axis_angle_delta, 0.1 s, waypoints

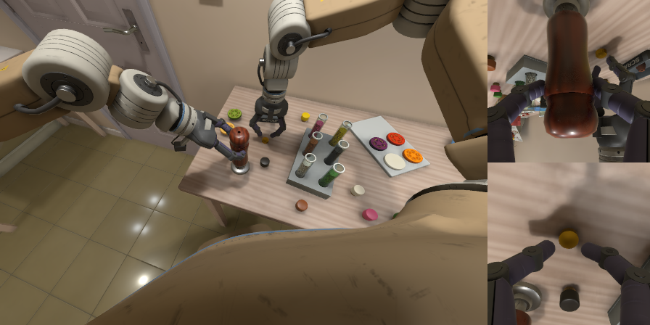R 416 -207 43, 0 0 -100, -44 -90 0, 26, tips 0 -22 145, 0 21 145. L 344 -87 126, 1 -67 -74, 100 0 1, 42, tips 0 30 145, 0 -29 146. Base. Head -18 59. Camera 89 -21 472, 49 -16 -86, -30 -95 0

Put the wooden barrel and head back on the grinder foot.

right position: 0.0 0.0 -1.8; rotation: 0.64 -0.46 -0.61 0.4; gripper: 1.9; thumb: 0.0 0.2 0.0; index: 0.0 -0.1 0.0
left position: 0.0 0.0 -1.7; rotation: 0.17 0.59 -0.79 0.5; gripper: 2.7; thumb: 0.0 -2.2 -0.7; index: 0.0 3.2 -1.2
base: 0.0 0.0 0.1
head: 0.0 -0.1
